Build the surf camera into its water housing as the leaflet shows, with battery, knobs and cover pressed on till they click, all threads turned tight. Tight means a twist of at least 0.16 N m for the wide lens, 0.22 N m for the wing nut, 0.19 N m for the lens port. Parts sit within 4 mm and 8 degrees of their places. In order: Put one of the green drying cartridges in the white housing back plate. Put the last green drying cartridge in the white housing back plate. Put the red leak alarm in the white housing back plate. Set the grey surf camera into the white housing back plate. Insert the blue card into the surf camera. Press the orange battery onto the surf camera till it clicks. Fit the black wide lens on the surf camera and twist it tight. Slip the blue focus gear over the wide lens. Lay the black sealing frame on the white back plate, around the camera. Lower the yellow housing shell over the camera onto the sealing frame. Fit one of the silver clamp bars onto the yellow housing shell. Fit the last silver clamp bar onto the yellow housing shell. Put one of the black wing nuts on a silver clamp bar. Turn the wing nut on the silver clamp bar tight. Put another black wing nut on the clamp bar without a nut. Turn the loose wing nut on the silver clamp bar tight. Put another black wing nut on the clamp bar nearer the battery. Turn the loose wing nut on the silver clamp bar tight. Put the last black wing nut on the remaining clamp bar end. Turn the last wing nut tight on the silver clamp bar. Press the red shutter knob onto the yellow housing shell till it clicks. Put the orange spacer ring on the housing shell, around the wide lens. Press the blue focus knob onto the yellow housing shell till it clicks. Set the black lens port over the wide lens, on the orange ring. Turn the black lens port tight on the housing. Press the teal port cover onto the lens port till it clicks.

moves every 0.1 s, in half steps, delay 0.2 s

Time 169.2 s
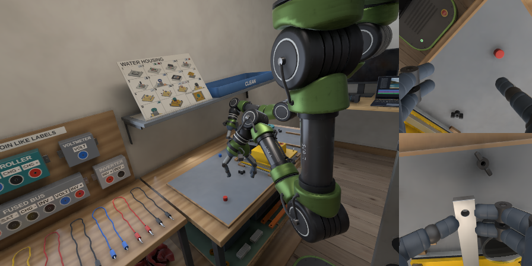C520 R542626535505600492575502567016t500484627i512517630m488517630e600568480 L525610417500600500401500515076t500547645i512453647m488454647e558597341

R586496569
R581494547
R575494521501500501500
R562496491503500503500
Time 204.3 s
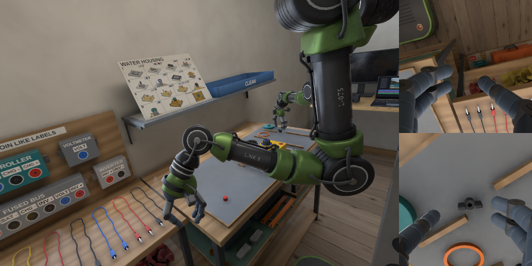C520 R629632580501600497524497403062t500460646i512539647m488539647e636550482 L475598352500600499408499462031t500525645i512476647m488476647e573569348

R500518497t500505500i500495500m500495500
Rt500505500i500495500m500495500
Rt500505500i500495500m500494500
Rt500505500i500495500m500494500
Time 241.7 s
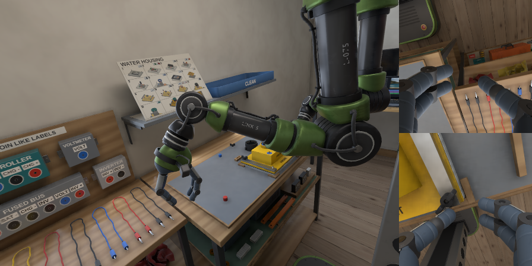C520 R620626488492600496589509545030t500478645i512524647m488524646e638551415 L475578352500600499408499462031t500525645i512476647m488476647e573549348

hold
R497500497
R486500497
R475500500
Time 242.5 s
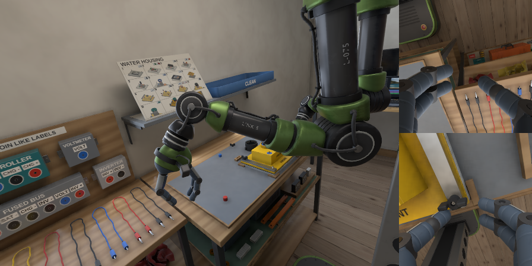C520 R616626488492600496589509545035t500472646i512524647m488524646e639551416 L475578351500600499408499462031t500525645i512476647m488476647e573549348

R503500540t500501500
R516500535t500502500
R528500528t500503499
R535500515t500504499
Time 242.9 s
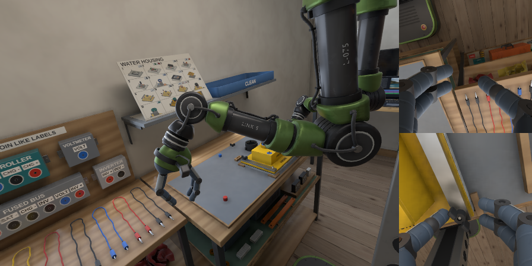C520 R614626494492600496589509545037t500471646i512524647m488524646e638551421 L475578351500600499408499462031t500525645i512476647m488476647e573549348

R540500503t500505499
R540500489
R532500476t500506499
R524500465t500506499
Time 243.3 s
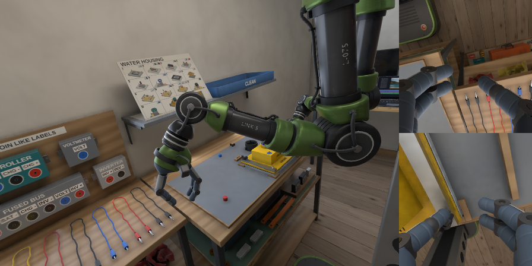C520 R619627497492600496589509545036t500471646i512524647m488524646e638551423 L475578352500600499408499462031t500525645i512476647m488476647e573549348

R511500458t500505499
R498500456t500503499
R483500460
R472500469t500498500
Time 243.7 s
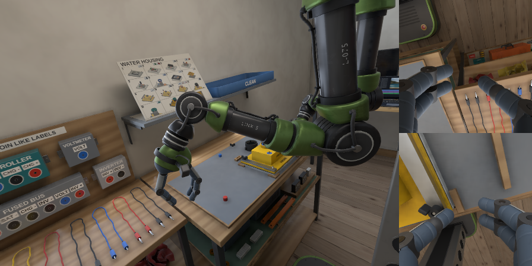C520 R623627492492600496589509545029t500479645i512524647m488524646e638551418 L475578352500600499408499462031t500525645i512476647m488476647e573549348

R463500480t500496501
R460500492t500494502
R462500507t500493502
R466500520t500492502
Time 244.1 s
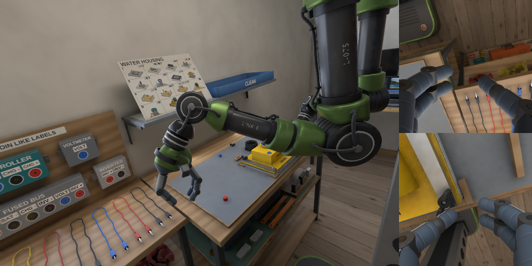C520 R619626488492600496589509545026t500481644i512524647m488524646e638551415 L475578352500600499407499462031t500525645i512476647m488476647e573549348

R477500531t500493501
R489500540t500495501
R506500540
R518500535
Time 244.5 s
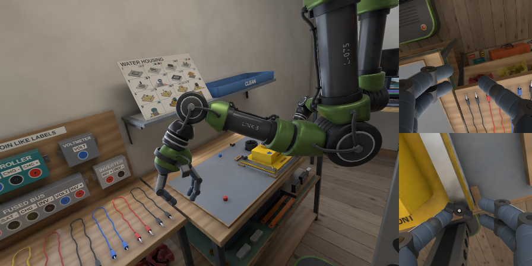C520 R614627491492600496589509545034t500473646i512524647m488524646e639551419 L475578351500600499408499462031t500525645i512476647m488476647e573549348

R530500524t500501500
R535498513t500503500
R538498499t500504499
R537500486t500506499
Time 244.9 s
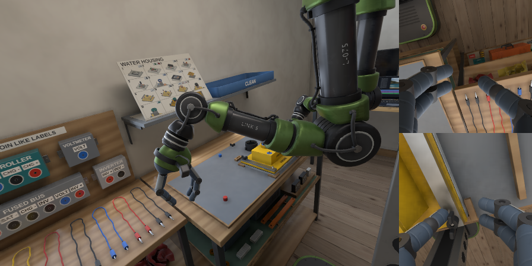C520 R617627496492600496589509545038t500469647i512524647m488524646e638551423 L475578352500600499408499462031t500525645i512476647m488476647e573549348

R531500472t500507498
R523500463t500508498
R510500456
R494500455500502500500t500503500
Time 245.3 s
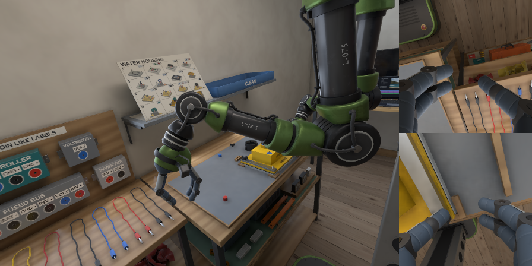C520 R622627495492600496589509545034t500474646i512524647m488524646e638551421 L475578352500600499408499462031t500525645i512476647m488476647e573549348

R482500459500512500500
R470500465500526500500t500498501
R465502476499536501500t500496501
R463502486499540501500t500494502
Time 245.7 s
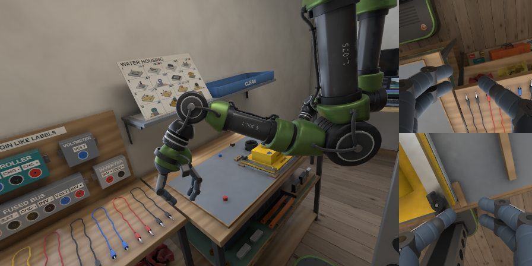C520 R622627489492600497591509542027t500481644i512524647m488524646e638551414 L475578352500600499408499462031t500525645i512476647m488476647e573549348

R467500501499542501500t500493502
R473500513500542500500t500492502
R483500523500544500500t500492501 L500500500
R493500527500544500500t500493501
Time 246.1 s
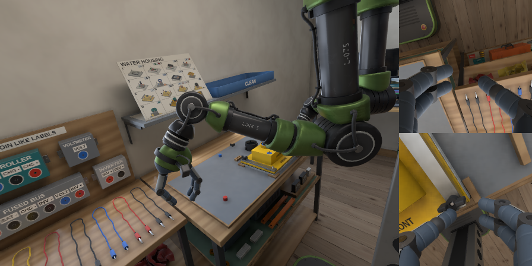C520 R617627487491600498597509521029t500479645i512524647m488524646e638550409 L475578351500600499408499462031t500525645i512476647m488476647e573549348

R507500527500544500500
R521500521501544501500
R531500511501544501500t500501500
R535498501501542499500t500504499
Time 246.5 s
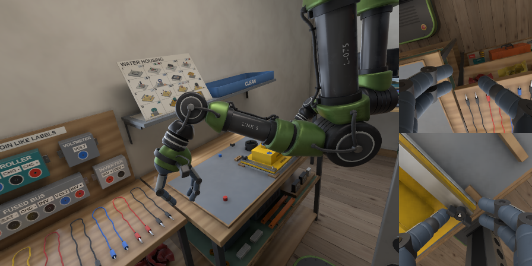C520 R615627491491600499600509498038t500469646i512524647m488524646e638550408 L475578351500600499408499462031t500525645i512476647m488476647e573549348

R533498493501530499500t500508499
R528500486t500511498
R521500484500508500500t500515498
Rt500518497
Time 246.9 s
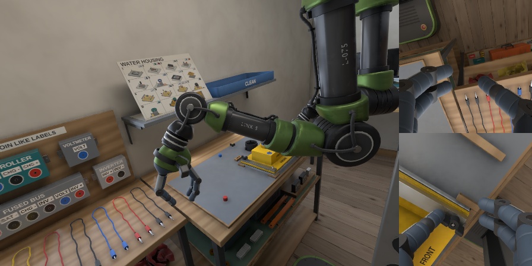C520 R620627493491600502597509477045t500463647i512524647m488524646e637549404 L475578352500600499408499462031t500525645i512476647m488476647e573549348

Rt500521496
Rt500523495
Rt500525494
Rt500508498
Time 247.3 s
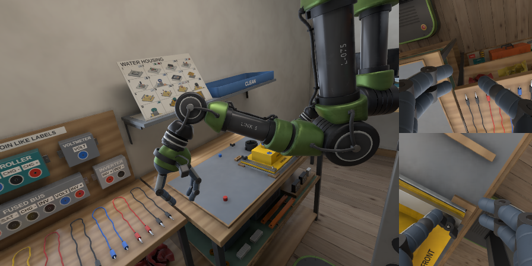C520 R621627493491600503596509474041t500467647i512524647m488524646e636549403 L475578352500600499408499462031t500525645i512476647m488476647e573549348

Rt500495502
Rt500491503
R497504503t500492502
hold
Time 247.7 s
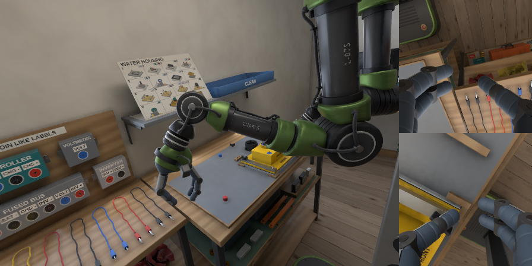C520 R622627491491600502596509475027t500481644i512524647m488524646e636549403 L476578351500600499407499462031t500525645i512476647m488476647e573549348

hold
hold
hold
hold
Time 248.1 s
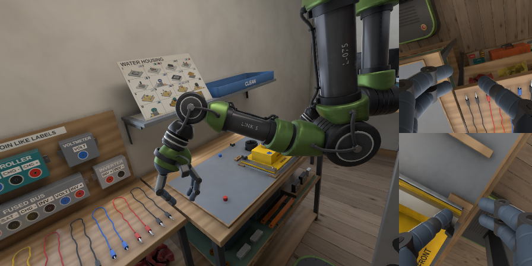C520 R622627491491600502596509475032t500475645i512524647m488524646e637549403 L475578352500600499408499462031t500525645i512476647m488476647e573549348

R503500494
R504500490
R508498486
R507498484
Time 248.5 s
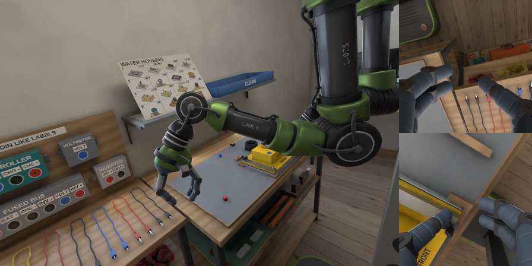C520 R622627491491600502596509475033t500475645i512524647m488524646e636549403 L475578352500600499408499462031t500525645i512476647m488476647e573549348

hold
R503500492
hold
hold
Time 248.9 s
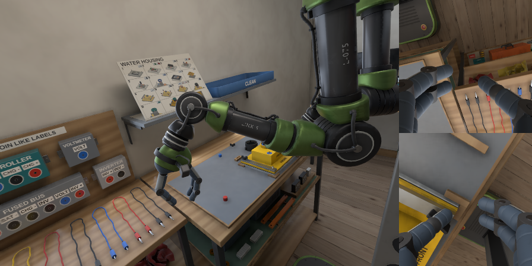C520 R623627489491600502596509475033t500475645i512524647m488524646e636548401 L475578352500600499408499462031t500525645i512476647m488476647e573549348

hold
R496500504
R493498510
R492488514
R490478513t500499501
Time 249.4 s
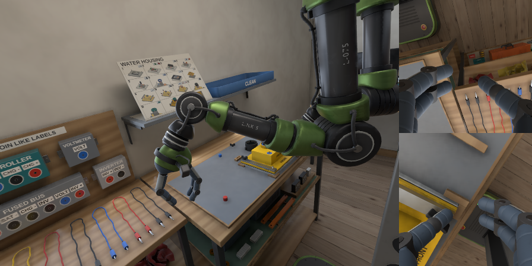C520 R622627490491600502596509475032t500476645i512524647m488524646e636548402 L475578352500600499408499462031t500525645i512476647m488476647e573549348

R482476501
R472482489
R467492468
R467502451t500497500
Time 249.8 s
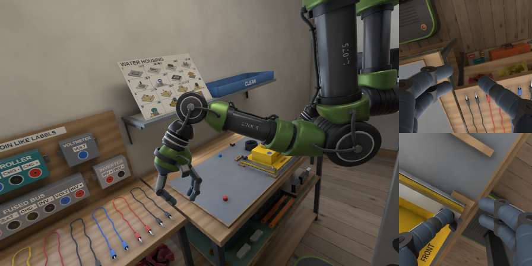C520 R620624491491600502596509475030t500477645i512524647m488524646e637548402 L475578352500600499408499462031t500525645i512476647m488476647e573549348

R476516456t500494501
R484526473t500496500
R490520499t500499500
R492512517
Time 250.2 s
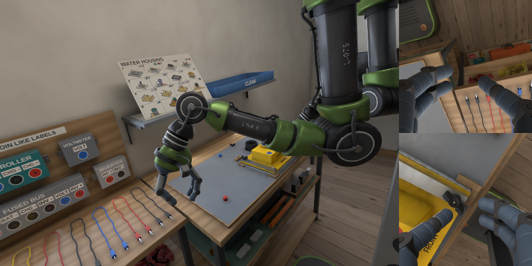C520 R616625484491600502596509475033t500474645i512524647m488524646e639547396 L475578351500600499408499462031t500525645i512476647m488476647e573549348

R494504528t500501500
R499502530
R504502527
R509500523
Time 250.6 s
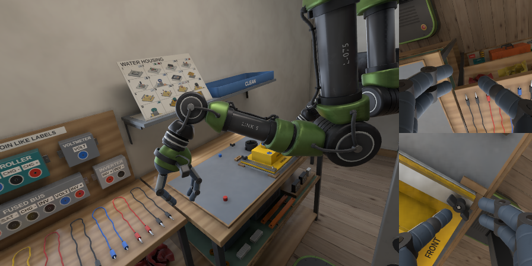C520 R614627488491600502596509475033t500475645i512524647m488524646e639548400 L475578352500600499408499462031t500525645i512476647m488476647e573549348

R514500517
R517498514
R516498510
hold
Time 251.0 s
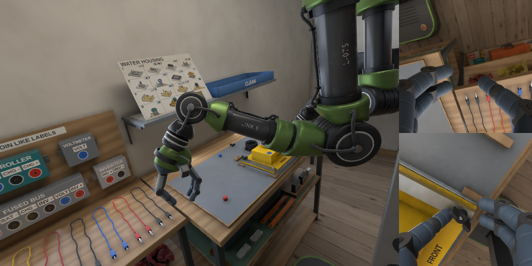C520 R616627491491600502596509475034t500473646i512524647m488524646e638549403 L475578351500600499408499462031t500525645i512476647m488476647e573549348

hold
Rt500505499
Rt500506499
hold
R509500508t500507499
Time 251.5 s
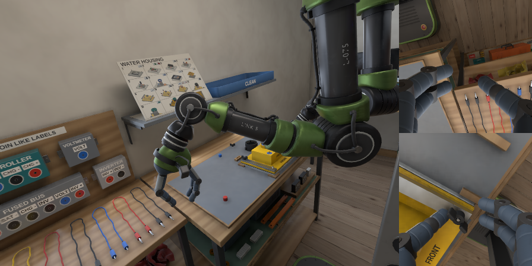C520 R616627491491600501597509476036t500471646i512524647m488524646e638549403 L475578351500600499408499462031t500525645i512476647m488476647e573549348

R516500510t500508499
R523500508t500509498
R525500506
R524500504t500511498
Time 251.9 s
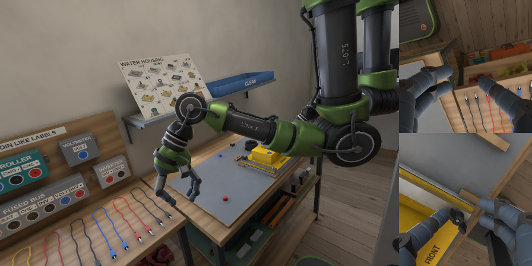C520 R617627491491600502597510476037t500471646i512524647m488524646e638549404 L475579351500600499408499462031t500525645i512476647m488476647e573549348

Rt500513497
Rt500515497
Rt500517496
Rt500518495
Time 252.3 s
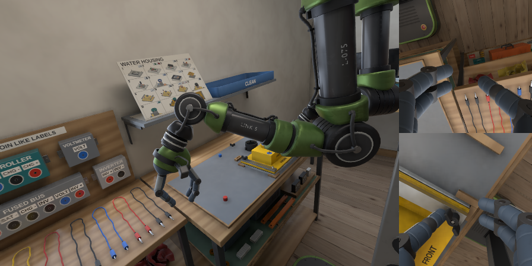C520 R618627491490600502597510476040t500468647i512524647m488524646e637549404 L475579351500600499408499462031t500525645i512476647m488476647e573549348

Rt500520495
R514500503t500521494
R518500501t500522494
R523500497t500523494
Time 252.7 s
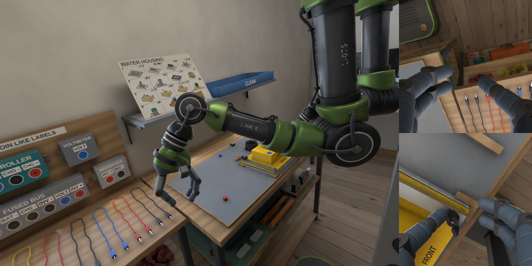C520 R619627491490600502597510476039t500468647i512524647m488524646e637549404 L475579351500600499408499462031t500525645i512476647m488476647e573549348

R523500497t500524493
Rt500525493
Rt500527492
Rt500528491
